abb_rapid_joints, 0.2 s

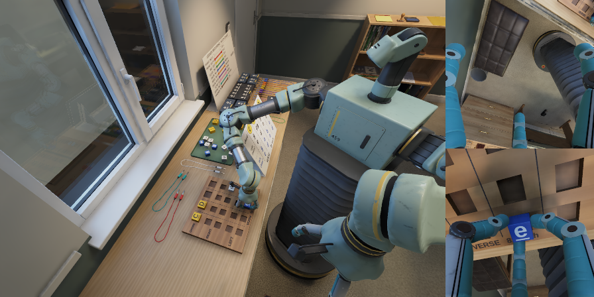R joints 68 38 -104 107 -141 85 60, 415 -187 846, 0 -3 -100, -99 17 0, 32, tips 0 -25 146, 21 12 146, -21 11 146. L joints 126 25 -107 63 -109 131 -101, 560 209 1352, 0 0 -100, 0 -100 0, 142, tips 0 82 147, 71 -41 147, -71 -41 147. Torso joints 491. Base. Camera 776 196 1820, -37 -58 -73, -81 59 -6
T_ROB_R: MoveAbsJ [67.6,38.4,-103.7,106.6,-141.4,84.6,60.5], vmax, fine, tool0;
T_ROB_R: g_MoveTo 31.8;
T_ROB_R: Set_thumb [0.0,-24.5,146.4];
T_ROB_R: Set_index [20.7,11.6,146.3];
T_ROB_R: Set_middle [-20.7,11.2,146.4];
T_ROB_L: MoveAbsJ [125.9,25.2,-107.1,62.9,-108.6,130.8,-101.1], vmax, fine, tool0;
T_ROB_L: g_MoveTo 142.1;
T_ROB_L: Set_thumb [0.0,82.0,146.6];
T_ROB_L: Set_index [71.1,-41.1,146.5];
T_ROB_L: Set_middle [-71.1,-41.1,146.5];
Set_torso [490.9];
Set_base [0.0,0.0,0.0];

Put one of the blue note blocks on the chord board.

T_ROB_R: MoveAbsJ [67.2,38.3,-103.8,106.3,-141.6,84.3,60.6], vmax, fine, tool0;
T_ROB_R: g_MoveTo 16.9;
T_ROB_R: Set_thumb [0.0,-19.4,144.2];
T_ROB_R: Set_index [14.8,7.4,144.3];
T_ROB_R: Set_middle [-15.1,6.8,144.2];
Set_base [0.0,0.1,0.0];
